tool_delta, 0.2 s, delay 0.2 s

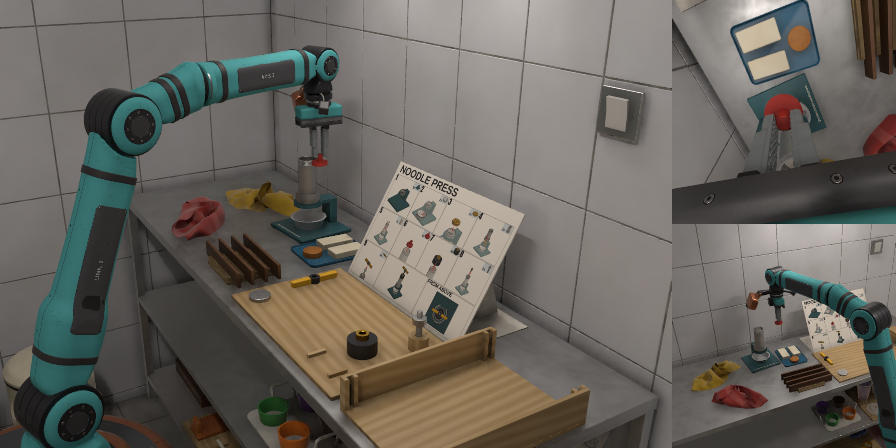R -43 509 1790, 1 100 0, -92 0 -40, 15. Camera 767, 0 37 93, 100 0 0

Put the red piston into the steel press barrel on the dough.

R401494481499499499486
